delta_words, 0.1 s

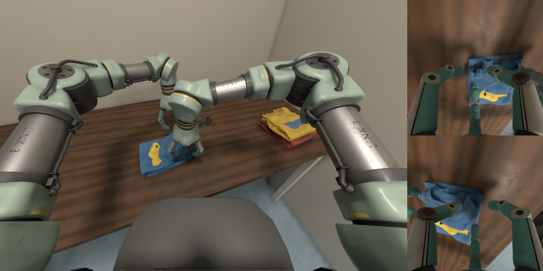R -69 410 331, -12 98 13, 8 14 -99, 56, tips 0 -36 146, 31 18 147, -31 18 147. L -127 406 468, 2 99 -16, 84 -10 -54, 52, tips 0 34 147, 29 -17 147, -29 -17 146. Base. Head 0 45. Camera 1286, 0 71 70, 100 0 0

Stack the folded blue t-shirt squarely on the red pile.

R left 2 down 6 away 1 close 1t500500500i500500500m500500500 L close 1t500500500i500500500m500500500 B500500500
